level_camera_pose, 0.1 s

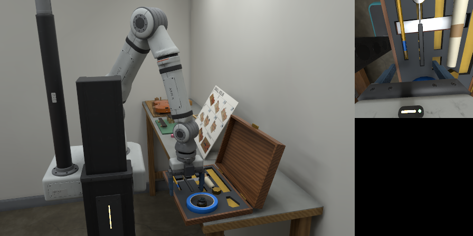R 25 555 954, 0 100 1, 97 -1 25, 99. Base. Camera 582, 0 29 96, 100 1 0
R506639488500600501597499525099 B500500500

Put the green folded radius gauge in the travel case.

R500639485500600501597500523089
